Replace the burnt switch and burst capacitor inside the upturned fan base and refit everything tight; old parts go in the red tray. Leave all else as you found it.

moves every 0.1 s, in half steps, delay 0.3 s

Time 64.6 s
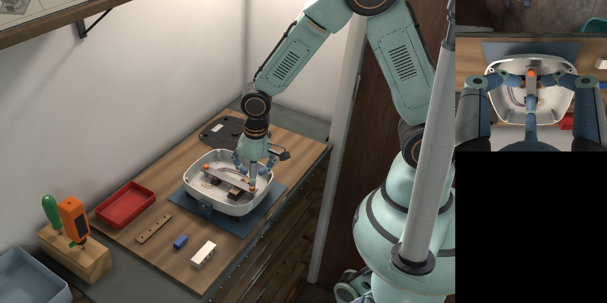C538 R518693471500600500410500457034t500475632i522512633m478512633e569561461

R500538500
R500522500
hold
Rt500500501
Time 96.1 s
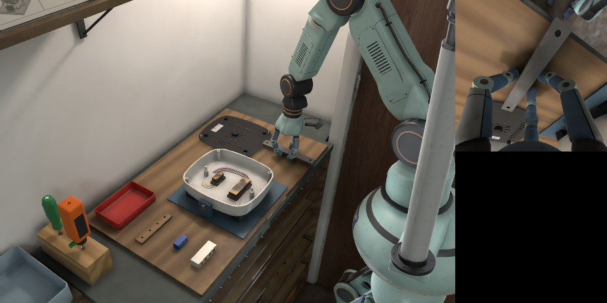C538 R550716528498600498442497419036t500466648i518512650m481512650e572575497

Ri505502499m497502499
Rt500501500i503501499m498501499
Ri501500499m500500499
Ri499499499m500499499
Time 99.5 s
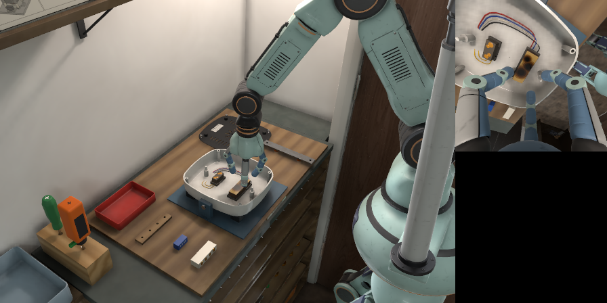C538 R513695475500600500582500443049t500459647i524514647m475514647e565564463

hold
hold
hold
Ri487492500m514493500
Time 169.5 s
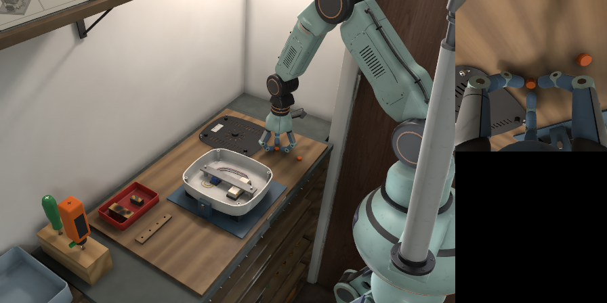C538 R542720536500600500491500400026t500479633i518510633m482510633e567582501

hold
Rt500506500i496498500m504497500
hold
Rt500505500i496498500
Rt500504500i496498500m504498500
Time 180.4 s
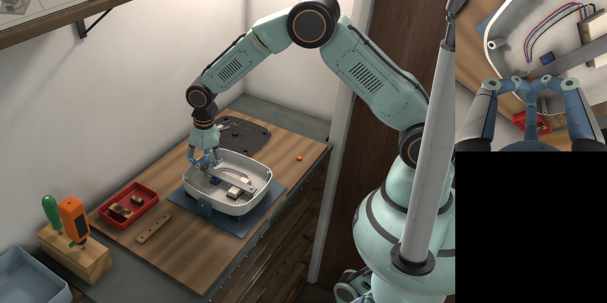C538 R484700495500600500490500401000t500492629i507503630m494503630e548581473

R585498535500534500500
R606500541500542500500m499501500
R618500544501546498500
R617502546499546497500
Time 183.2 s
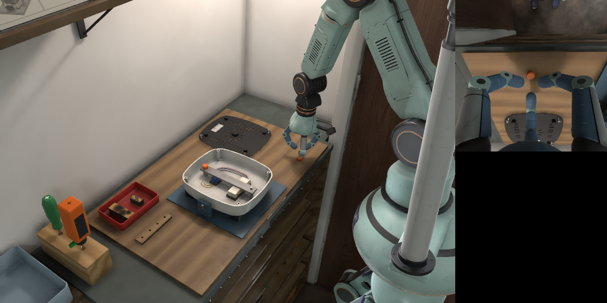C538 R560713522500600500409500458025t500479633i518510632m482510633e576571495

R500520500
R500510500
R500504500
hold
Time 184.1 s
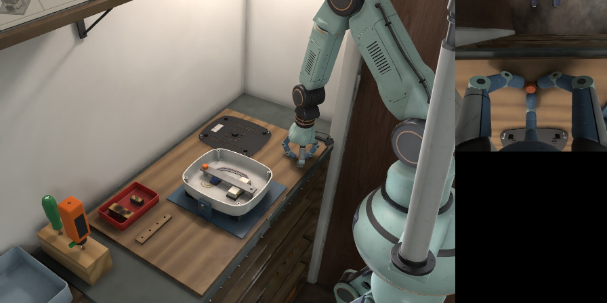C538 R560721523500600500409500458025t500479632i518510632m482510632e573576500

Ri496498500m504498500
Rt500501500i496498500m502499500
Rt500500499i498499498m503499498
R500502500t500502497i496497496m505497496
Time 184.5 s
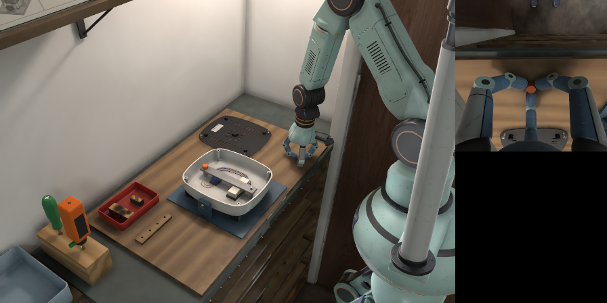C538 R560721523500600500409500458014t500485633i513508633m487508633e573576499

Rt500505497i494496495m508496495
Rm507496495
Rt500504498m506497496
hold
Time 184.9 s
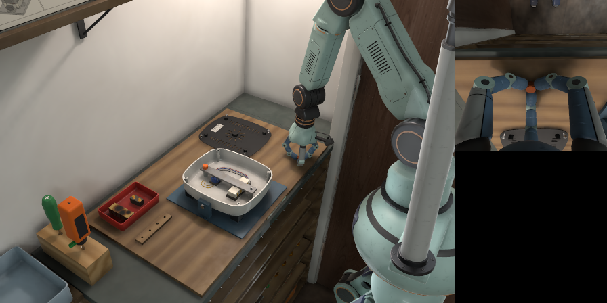C538 R560721523500600500409500458013t500485631i512507632m488507632e573576500

hold
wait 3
R500494500
R500482500
R500462500
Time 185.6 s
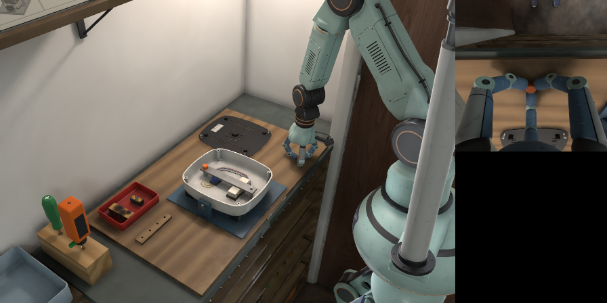C538 R560721523500600500409500458012t500486632i512507631m488507632e573576500

R500438500
R501422498
R498416495
R486426482
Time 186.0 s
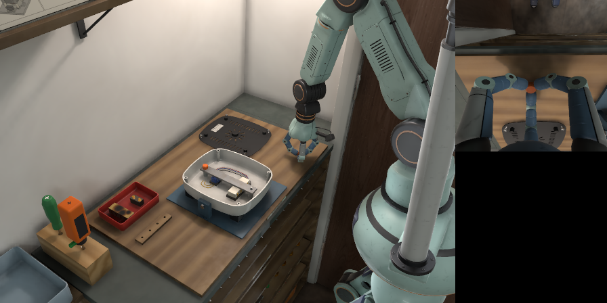C538 R560713523499600500409499458012t500486632i512507631m488507632e577570494

R471446465i494498497m505496497
R456468447
R443484431
R433496418
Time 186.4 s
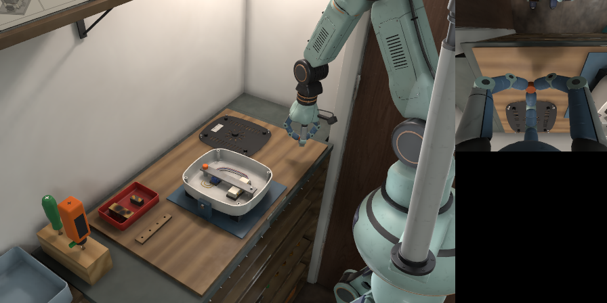C538 R557698519500600500409500458012t500486632i512507632m488507632e583561482

R428500410
R425500405
R424500404
R425502406
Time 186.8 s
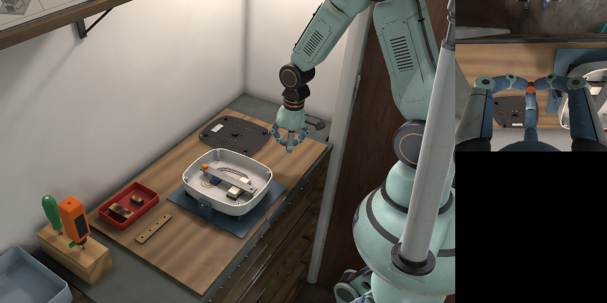C538 R543695502500600501409501458012t500486632i512507632m487506632e579559474

R425502406
R434502416
R445504432
R460514453
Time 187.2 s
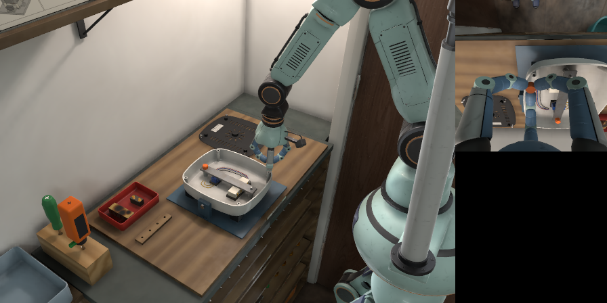C538 R527695482501600501409501458012t500486632i512507632m487506632e572561466

R478526474497500501500
R490526487
R496516494
R499506497
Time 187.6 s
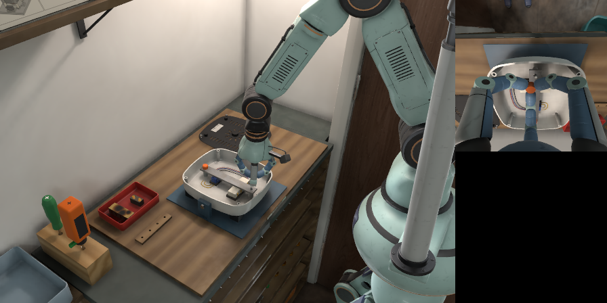C538 R518698472500600501409501458012t500486632i512507632m487506632e565564462

Ri495496497m506497496
hold
hold
hold
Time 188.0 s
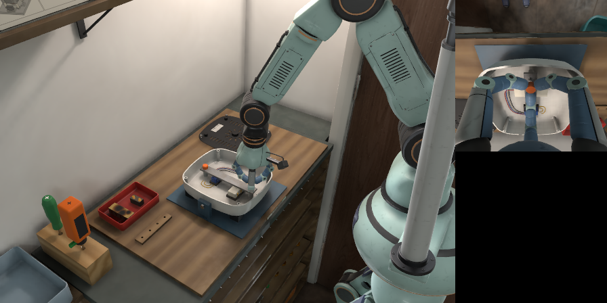C538 R518700471500600500409500458012t500486632i512507632m487506632e564565463

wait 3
R500506500
R500510500500498500500
R500514500
R500514500
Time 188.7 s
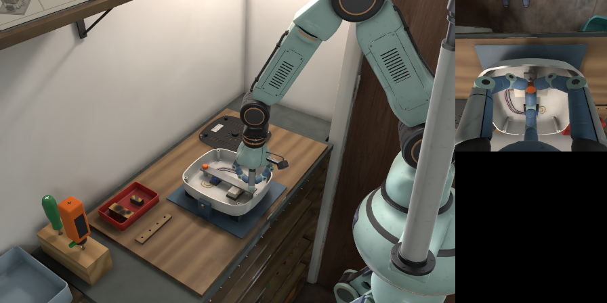C538 R518700471500600500409500458012t500486632i512506632m488507632e564565463

R500514500
R500514500
hold
R500504500
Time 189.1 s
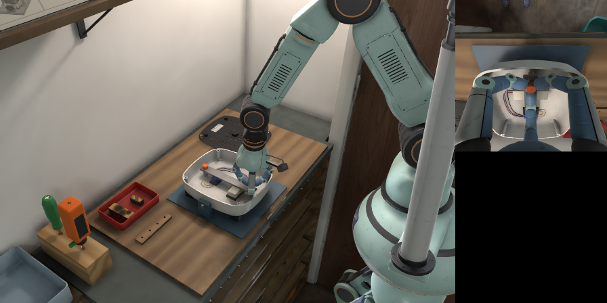C538 R518703471500600500410500457012t500486632i512506632m488507632e561566463

hold
hold
Rt500503498i495498497m504497497
Rt500501499i498499499m501499499
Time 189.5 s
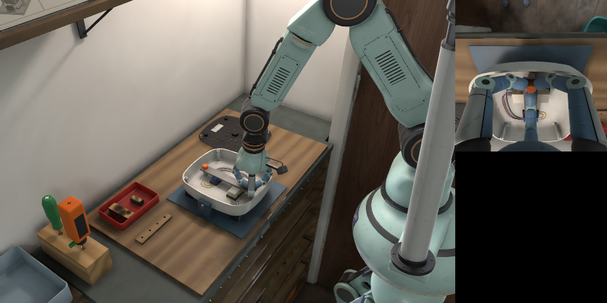C538 R518705471500600500409500457012t500486632i512506632m488507632e560567464

Rt500499500i501500500m499501500
Rt500497500i503501500m498502500
Rt500496500i504502500m497502500
hold
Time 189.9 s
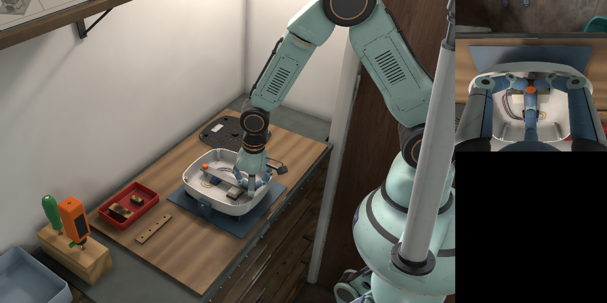C538 R518705471500600500409500457013t500485632i512507632m487507632e560567464

hold
hold
Ri501501500
hold
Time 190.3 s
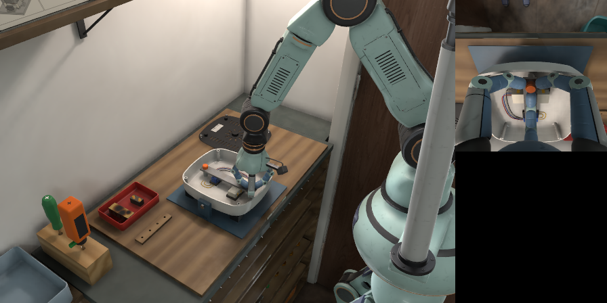C538 R518705471500600500410500457021t500482632i516509632m484509632e560567464

hold
Ri501500500
R500498500
R500484500
R500472500t500499501
R500478500
hold
Ri500501501m499501500
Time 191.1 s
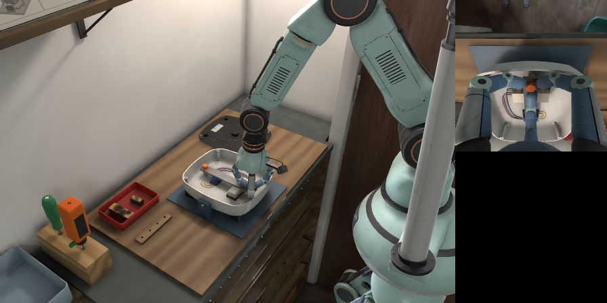C538 R517703471500600500410500457022t500481632i517509632m484509632e562565463

hold
Rt500505500i496498500m504498500
Ri496498500
Rt500505500i496498500
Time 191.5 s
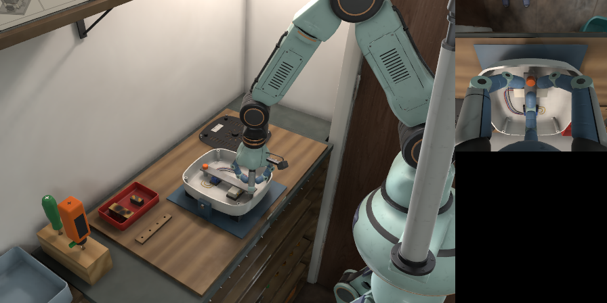C538 R518701471500600500410500457023t500480632i517510632m483510632e563565463

Rt500504500i496498500m504498500
Rt500504500i496497500m504498500
Rt500504500i496497500m504498500
Rt500504500i496497500m504498500
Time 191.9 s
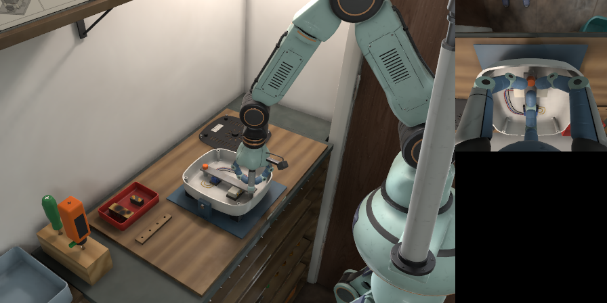C538 R518701471500600500410500457013t500486632i513508632m487507632e563565463

Rt500504500i496498500m504498500
Rt500505500i496498500m504497500
Rt500504500i496498500m504497500
Rt500502499i497498498m503498498
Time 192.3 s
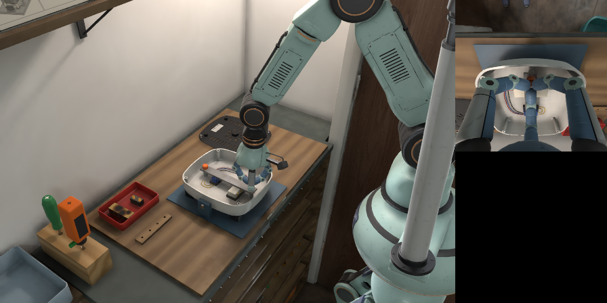C538 R518701471500600500410500457004t500490632i509505633m491505632e563565463

Rt500503498i495497497m504497497
Rt500504497
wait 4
R499508502
R501516503
R500520500
R500524500t500508495i490494493m510494493
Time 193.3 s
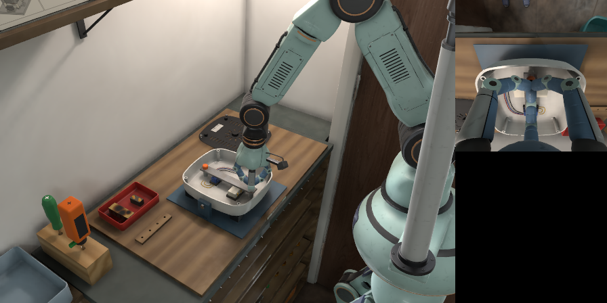C538 R518701471500600500410500457000t500493634i507504634m493504634e563565463

R500534500t500517487i479488480m521488480
R502538501t500524478i471483465m529483465
R503536499t500523480i471483466m529483466
Ri471483467
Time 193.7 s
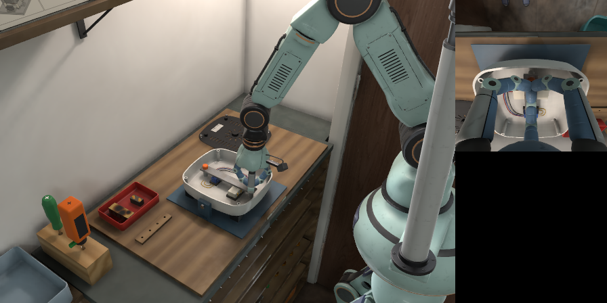C538 R517703471499600500410499457000t500495630i506504631m494504631e561566463

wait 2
R503510499t500519484i474485472m526484472
R500486500t500504495i489493489m511493489
R497462503t500486502i510505500m490505500
R490446509t500478502i518510501m482510501
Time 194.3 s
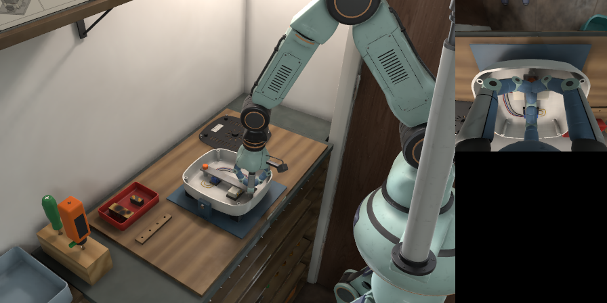C538 R517703471499600500410499457000t500495630i506504630m494504630e561566463

R473456520i517510503
R456474530
R453486533
R461492528
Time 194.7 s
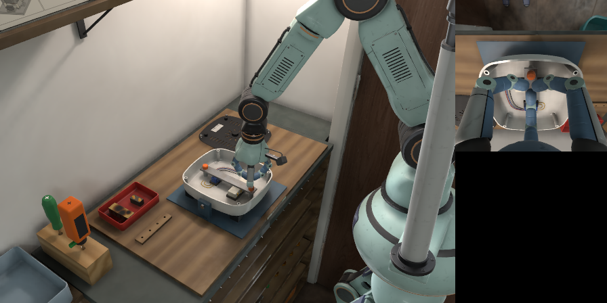C538 R516695473500600500409500458023t500479633i517509631m484509631e566563463

R476494517
R489498506
hold
hold
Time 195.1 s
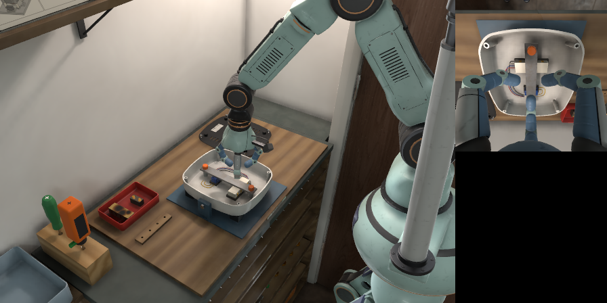C538 R507692479500600500410500457038t500473633i523513632m477513632e563565465

R500500500
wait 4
R502500529
R502500561
R501502592
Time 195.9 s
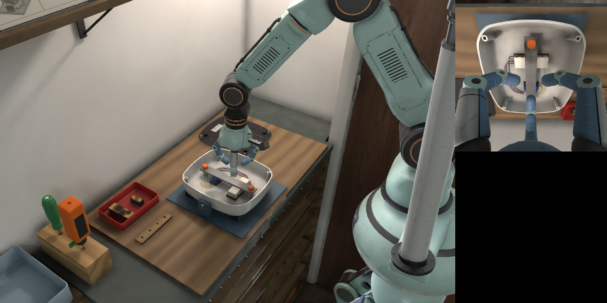C538 R506692479500600500410500457038t500473633i523513632m477513632e563566465

R501502614
R502502627
R502500627
R502500627
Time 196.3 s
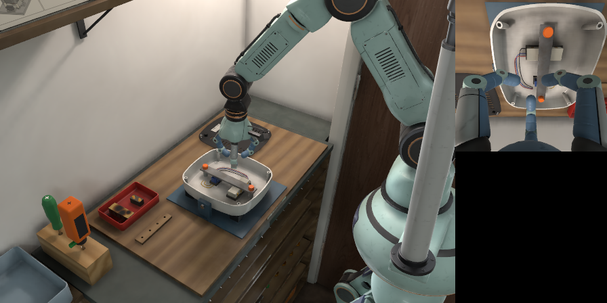C538 R506692494500600500410500457038t500473633i524513632m477513632e562568473

R502502627
R501502625
R501502625
R503506615
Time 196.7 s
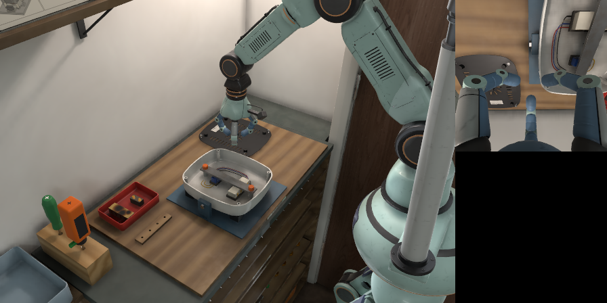C538 R507692521500600499410499457038t500473633i524513632m477513632e561575486

R502516600
R500542577
R501564554
R499566530
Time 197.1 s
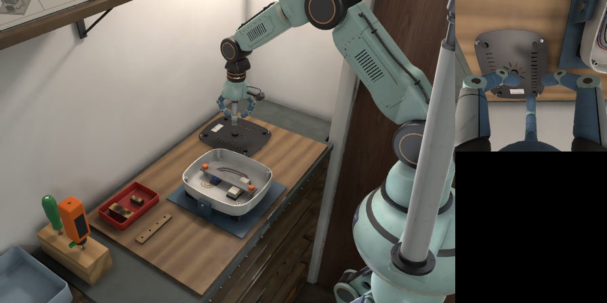C538 R507693547500600499410499457038t500473633i524513632m477513632e560585498

R498552510
R500532500
R501514498
R498504499
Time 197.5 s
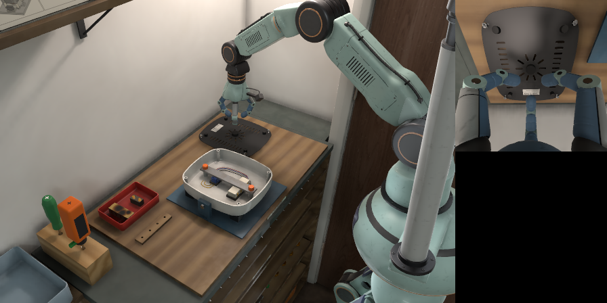C538 R507705557500600499410500457038t500473633i524513632m477513632e557596505

R498502499
hold
hold
hold
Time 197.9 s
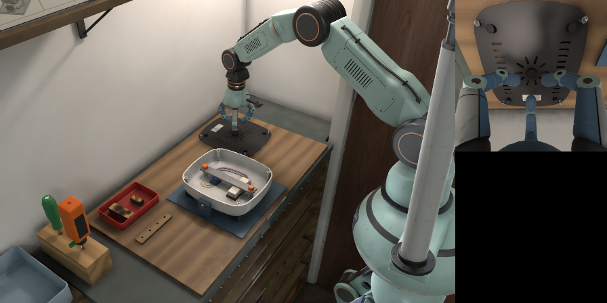C538 R507708557500600500410500457038t500473633i524513632m477513632e556597506

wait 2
R500518500
R501536498501498498500
R501542498
R500538500502498501500
